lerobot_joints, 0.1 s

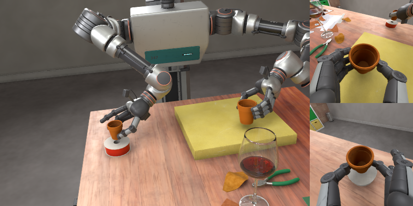R joints 112 12 -132 93 -111 96 47, 616 -261 73, 43 -75 -50, -86 -50 0, 36, tips 0 -28 145, 23 78 145, 0 25 146, -23 78 145. L joints 76 65 -89 99 -51 29 -148, 625 210 111, 46 -75 -48, -87 -50 -5, 52, tips 0 40 145, 23 -32 147, 0 -29 147, -23 -23 146. Torso joints 689. Camera 1636 -146 687, -89 2 -45, 7 99 -8
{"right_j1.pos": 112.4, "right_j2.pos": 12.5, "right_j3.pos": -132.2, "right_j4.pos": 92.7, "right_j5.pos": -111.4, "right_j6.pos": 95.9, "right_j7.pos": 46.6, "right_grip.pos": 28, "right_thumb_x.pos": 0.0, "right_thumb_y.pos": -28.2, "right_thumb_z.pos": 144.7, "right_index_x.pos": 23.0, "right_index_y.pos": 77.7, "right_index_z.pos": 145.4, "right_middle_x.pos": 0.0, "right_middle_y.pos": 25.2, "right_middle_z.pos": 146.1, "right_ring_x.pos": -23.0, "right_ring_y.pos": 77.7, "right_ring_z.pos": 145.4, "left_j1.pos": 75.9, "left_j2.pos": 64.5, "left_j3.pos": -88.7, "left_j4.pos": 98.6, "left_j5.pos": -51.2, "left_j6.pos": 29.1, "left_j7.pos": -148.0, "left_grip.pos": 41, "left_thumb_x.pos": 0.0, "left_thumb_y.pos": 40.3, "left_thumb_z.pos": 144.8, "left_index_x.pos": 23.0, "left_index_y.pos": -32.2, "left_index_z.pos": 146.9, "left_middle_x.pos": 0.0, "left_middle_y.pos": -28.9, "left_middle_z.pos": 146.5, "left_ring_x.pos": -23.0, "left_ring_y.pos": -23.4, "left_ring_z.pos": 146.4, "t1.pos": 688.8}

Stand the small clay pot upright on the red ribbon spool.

{"right_j1.pos": 110.9, "right_j2.pos": 11.8, "right_j3.pos": -133.1, "right_j4.pos": 92.0, "right_j5.pos": -112.7, "right_j6.pos": 95.9, "right_j7.pos": 48.1, "right_grip.pos": 17, "right_thumb_x.pos": 0.0, "right_thumb_y.pos": -13.0, "right_thumb_z.pos": 140.7, "right_index_x.pos": 23.0, "right_index_y.pos": 77.7, "right_index_z.pos": 145.5, "right_middle_x.pos": 0.0, "right_middle_y.pos": 2.2, "right_middle_z.pos": 138.1, "right_ring_x.pos": -23.0, "right_ring_y.pos": 77.7, "right_ring_z.pos": 145.4, "left_j1.pos": 76.0, "left_j2.pos": 64.5, "left_j3.pos": -88.7, "left_j4.pos": 98.6, "left_j5.pos": -51.2, "left_j6.pos": 29.1, "left_j7.pos": -148.0, "left_grip.pos": 29, "left_thumb_x.pos": 0.0, "left_thumb_y.pos": 20.4, "left_thumb_z.pos": 141.0, "left_index_x.pos": 23.0, "left_index_y.pos": -19.6, "left_index_z.pos": 144.7, "left_middle_x.pos": 0.0, "left_middle_y.pos": -16.0, "left_middle_z.pos": 143.5, "left_ring_x.pos": -23.0, "left_ring_y.pos": -13.1, "left_ring_z.pos": 143.7, "t1.pos": 688.8}
